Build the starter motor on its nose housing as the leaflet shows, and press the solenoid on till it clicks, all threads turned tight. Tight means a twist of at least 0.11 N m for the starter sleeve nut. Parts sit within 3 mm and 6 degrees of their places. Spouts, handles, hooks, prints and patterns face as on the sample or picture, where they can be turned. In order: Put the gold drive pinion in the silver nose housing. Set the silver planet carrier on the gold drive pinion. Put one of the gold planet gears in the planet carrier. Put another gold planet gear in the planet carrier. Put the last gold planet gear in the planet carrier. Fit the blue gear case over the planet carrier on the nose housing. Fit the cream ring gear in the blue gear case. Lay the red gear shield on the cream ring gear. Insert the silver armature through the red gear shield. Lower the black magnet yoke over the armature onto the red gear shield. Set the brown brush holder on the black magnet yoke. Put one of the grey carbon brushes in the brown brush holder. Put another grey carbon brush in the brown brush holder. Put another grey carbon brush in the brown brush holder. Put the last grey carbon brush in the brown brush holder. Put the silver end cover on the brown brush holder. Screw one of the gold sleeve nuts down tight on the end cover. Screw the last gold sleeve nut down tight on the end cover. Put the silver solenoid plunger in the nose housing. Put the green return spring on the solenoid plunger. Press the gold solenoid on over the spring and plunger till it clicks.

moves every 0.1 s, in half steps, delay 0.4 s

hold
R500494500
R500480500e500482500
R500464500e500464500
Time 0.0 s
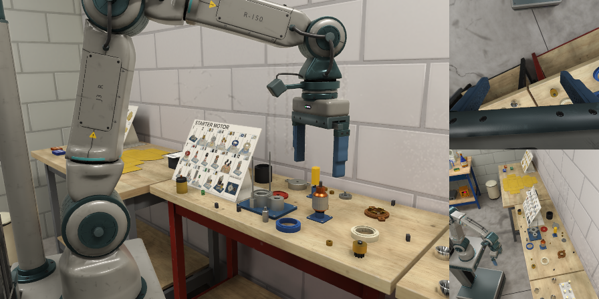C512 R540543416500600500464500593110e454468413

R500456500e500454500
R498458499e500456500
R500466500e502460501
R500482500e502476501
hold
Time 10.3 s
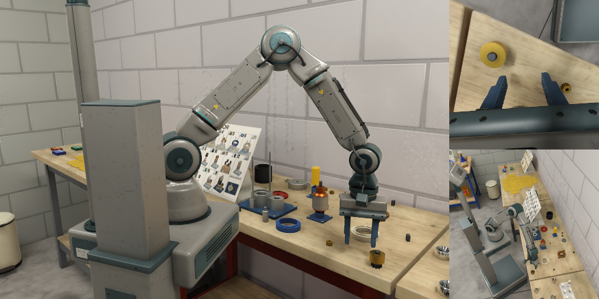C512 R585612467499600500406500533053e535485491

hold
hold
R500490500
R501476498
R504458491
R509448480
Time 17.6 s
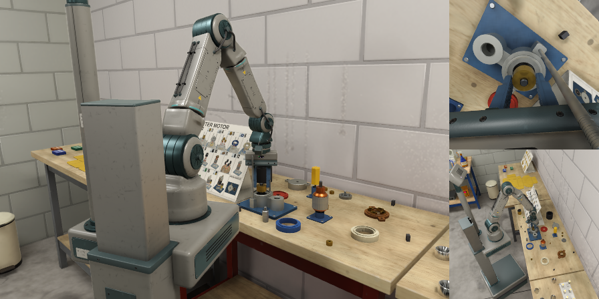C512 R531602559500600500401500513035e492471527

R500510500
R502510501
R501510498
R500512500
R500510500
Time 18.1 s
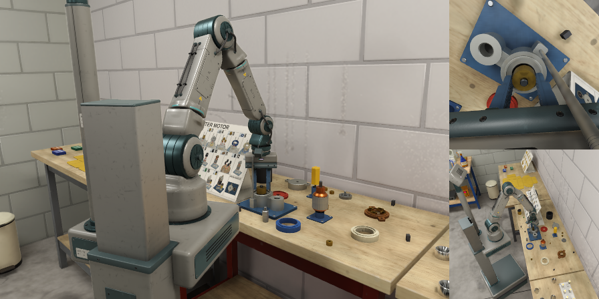C512 R531604559500600500401500513035e493472529

R500504500
R500504500
hold
hold
R500500500500500500500
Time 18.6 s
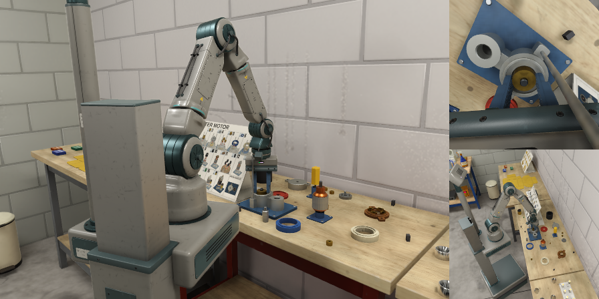C512 R531606559500600500401500513035e495473530

hold
hold
hold
R500498500
hold
hold
hold
R500500500500500500510
R500500500500500500506
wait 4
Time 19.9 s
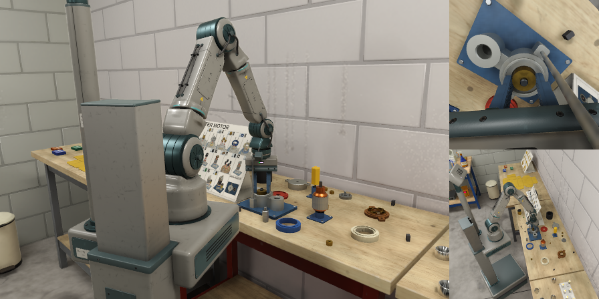C512 R531606559500600500401500514042e495473530

R500488500500500500523
R500472500
R500444500
R501418498
R500398500
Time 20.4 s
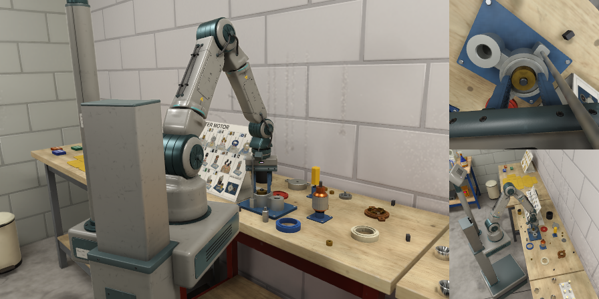C512 R531605559500600500401500513064e494473529

R503390499
R509388501
R522392503
R548408508
R575430514
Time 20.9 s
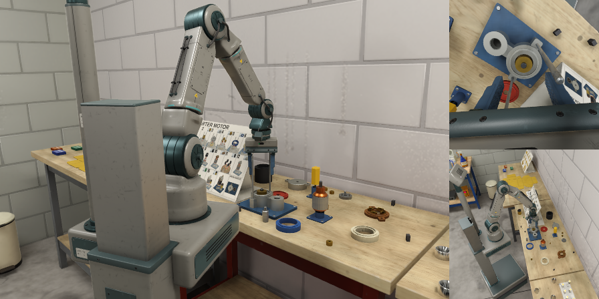C512 R531583559500600501401500513064e485464516

R599462518
R610488519
R612510520
R610524519
R609534518
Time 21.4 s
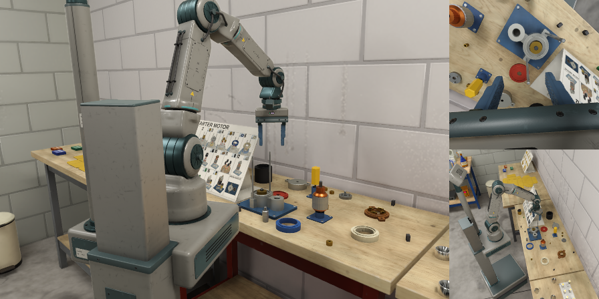C512 R549562562500600500401500513064e486462512

R607540516
R604544517
R601550518
R600556516
R597560517
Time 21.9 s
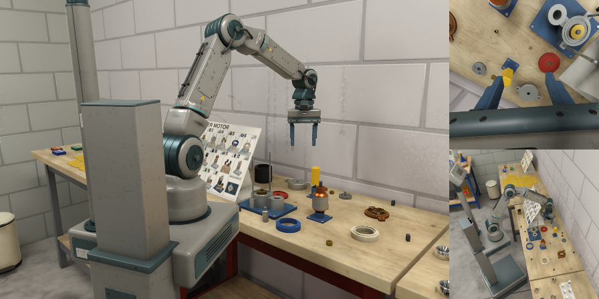C512 R575568566500600500401500513064e505475525

R593566516e573596527
R585574514
R570584511
R554590510
R530586506
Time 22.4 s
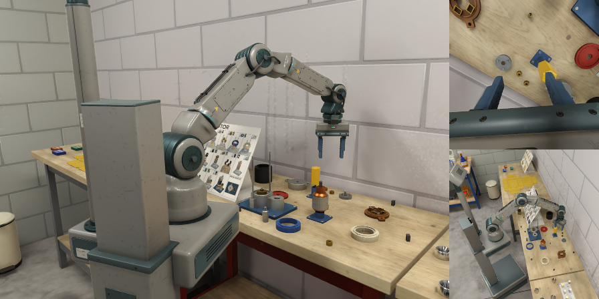C512 R603584571500600500401500513064e526498533

R509574504
R500550500
R498530499
hold
R499504502
